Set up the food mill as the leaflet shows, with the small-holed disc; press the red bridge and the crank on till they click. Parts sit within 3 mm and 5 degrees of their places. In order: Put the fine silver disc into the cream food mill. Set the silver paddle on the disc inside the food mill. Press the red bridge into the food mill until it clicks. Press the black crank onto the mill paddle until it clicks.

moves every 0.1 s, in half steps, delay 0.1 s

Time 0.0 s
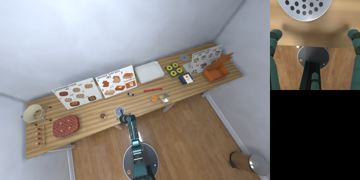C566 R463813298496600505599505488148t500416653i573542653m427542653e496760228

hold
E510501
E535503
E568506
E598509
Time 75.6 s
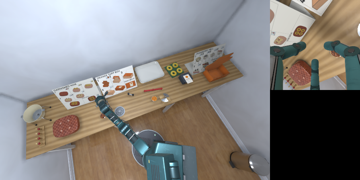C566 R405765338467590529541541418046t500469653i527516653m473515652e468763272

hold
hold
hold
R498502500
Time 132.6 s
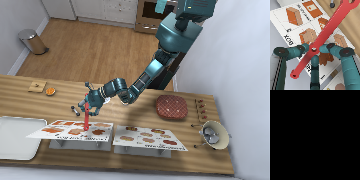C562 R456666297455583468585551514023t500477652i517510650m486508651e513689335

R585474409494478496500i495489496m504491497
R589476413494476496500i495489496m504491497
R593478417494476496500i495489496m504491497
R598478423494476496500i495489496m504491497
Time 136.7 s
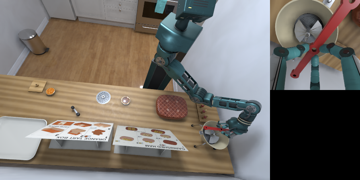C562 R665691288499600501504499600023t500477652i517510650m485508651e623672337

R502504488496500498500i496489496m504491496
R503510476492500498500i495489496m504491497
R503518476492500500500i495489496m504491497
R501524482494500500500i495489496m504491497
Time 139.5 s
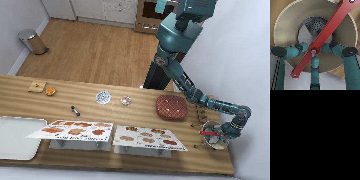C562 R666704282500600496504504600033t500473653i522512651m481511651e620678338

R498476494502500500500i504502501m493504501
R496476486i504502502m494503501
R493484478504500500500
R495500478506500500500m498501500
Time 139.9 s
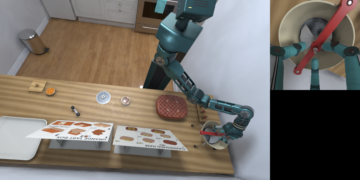C562 R665700280500600497504503600044t500469653i526515652m474515652e621674336

R495514482
R498518490
R500520496
R500526498i501501500
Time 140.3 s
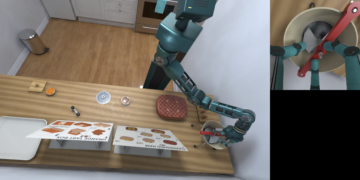C562 R664701277500600499504501600045t500469653i526515652m473515652e620673334

R500532498
R500538498i501501501
R500540496m500500502
Ri501501503
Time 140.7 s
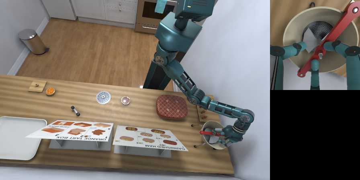C562 R664702277501600499504501600046t500469653i527515650m473516651e620673334

hold
hold
R500526496i502501504
R500508496m499500503
R500484498496500498500
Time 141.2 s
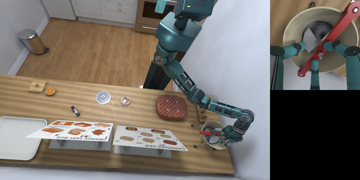C562 R664702277501600500504500600045t500469653i526515652m473515652e620673334

R498460498490500492500
R494448502481500483500i500500499m500500499
R488450502473500473500i499499498
R478464499471500469500
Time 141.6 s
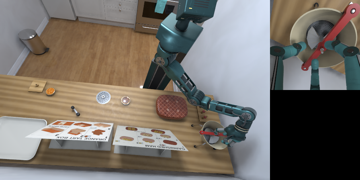C562 R664694277510599490504510599047t500469653i528516654m473516654e618679336

R472474491471500471500m500500499
R472482487477500477500
R474486489483500485500
R484492495490500492500
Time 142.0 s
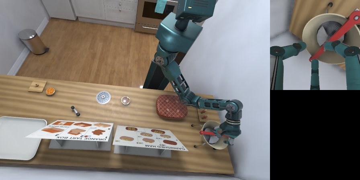C562 R659688274529591471508528596046t500469653i527516653m473516653e610690338

R494498500
hold
hold
hold
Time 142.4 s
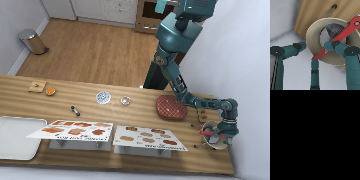C562 R657687274531590468509531595046t500469653i527516653m473516652e610691339

hold
R476492493500502498500t500497500i502501500m497501500
R449482484498504496500
R421474475494506496500t500497500i502501500
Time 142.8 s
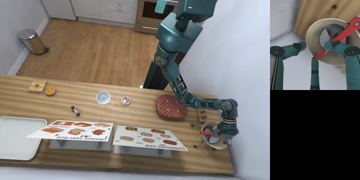C562 R654686273531589468510531595049t500468653i528516653m472516652e607692337

R399468471492510496500
R387466472492512498500
R383466474492514500500
R383466476490516502500
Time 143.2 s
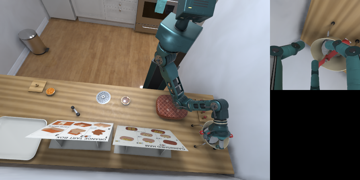C562 R632679267531586460518536591052t500466653i529517653m470517653e598694331

R381466480490518504500
R379468484490518506500
R379470486492518506500
R380474490492520506500
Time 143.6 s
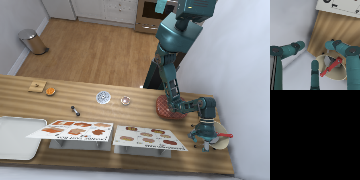C562 R605672262522584450528544586052t500466653i529517653m470517653e587693325

R378474494492522506500
R378478496494522506500
R378480500494522508500
R378484504494522508500
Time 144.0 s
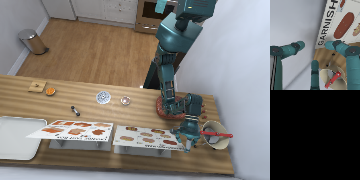C562 R578666261510582443539549578052t500466653i529517653m470517653e574693320

R378486506496522508500
R378490508496522508500
R378492510498524506500
R376496514500524506500
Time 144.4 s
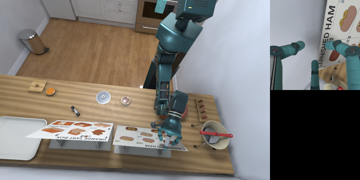C562 R551664263496580440549554569052t500466653i529517653m470517653e560692318

R379502518500522506500
R379506522500522506500
R379510524500524506500
R379516526502524506500
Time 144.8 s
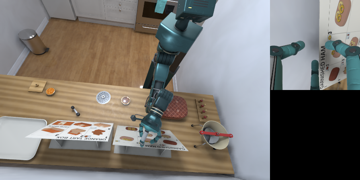C562 R523664267483580442557556560052t500466653i529517653m470517653e544694321

R381520528502522504500
R383524532502522504500
R385530534504524504500
R387534538504522502500
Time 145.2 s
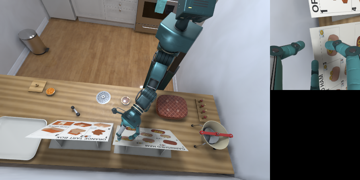C562 R493670275469580449566556549052t500466653i529517653m470517653e531697329

R389538540504522502500
R393544541506522500500
R395548545508520500500
R397552547508520500500
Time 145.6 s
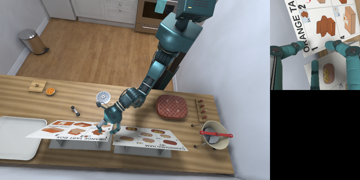C562 R472678283463582457573554541052t500466653i529517653m470517653e523700339

R399554547506520498500
R404560549508520496500
R406564551508518496500
R410568553508516496500
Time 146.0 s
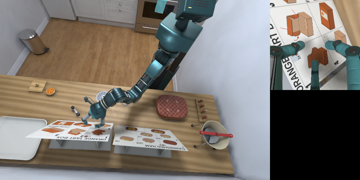C562 R450691294460586468580550533052t500466653i529517653m470517653e517702347

R414572555510516496500
R418576555510516494500
R422578555508514492500
R428580552508512490500
